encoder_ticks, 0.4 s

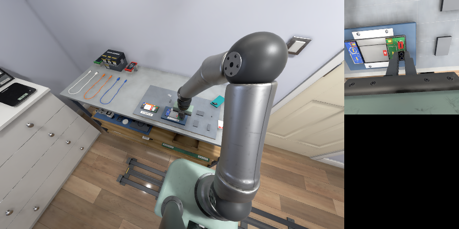R joints -24 31 13 121 -14 30 47, 390 249 50, 0 0 -100, 1 -100 0, 12. Torso joints 490. Base. Camera -3 173 707, 50 18 -85, 34 -94 0
1773,2398,2200,3425,1891,2385,2582,12,490,0,0,2048

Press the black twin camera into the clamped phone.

1767,2411,2193,3425,1885,2373,2588,0,489,0,0,2048
